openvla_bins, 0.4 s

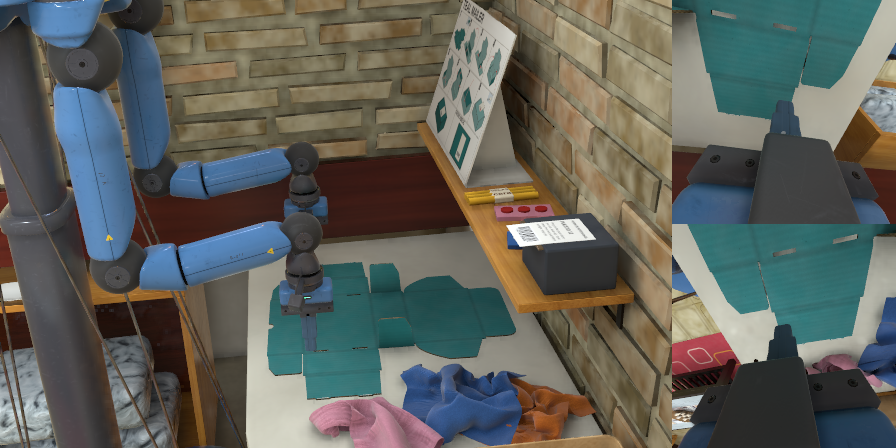R -47 220 1627, 6 92 40, 100 -7 2, 0. L -60 60 1982, 6 90 43, -100 7 1, 0. Base. Camera 946, -6 -91 -41

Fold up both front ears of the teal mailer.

97 149 130 116 122 124 0 97 144 141 141 135 131 0 128 128 128
